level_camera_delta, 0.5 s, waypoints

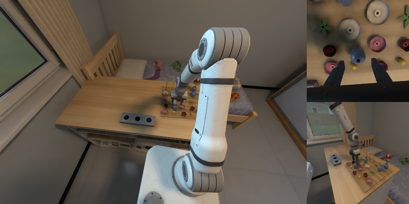R 184 663 500, 1 100 0, 99 -1 -12, 57. Base. Camera 757, 0 79 61, 100 0 0

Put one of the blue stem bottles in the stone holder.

R501542499499500500460 B500500500
